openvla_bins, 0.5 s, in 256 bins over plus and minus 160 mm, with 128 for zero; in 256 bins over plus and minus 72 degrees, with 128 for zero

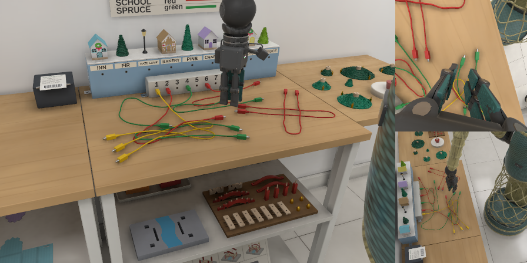R 93 -97 948, -2 86 50, -37 46 -81, 26. Camera 1299, 2 -86 -51

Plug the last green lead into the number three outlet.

127 168 154 128 130 129 59
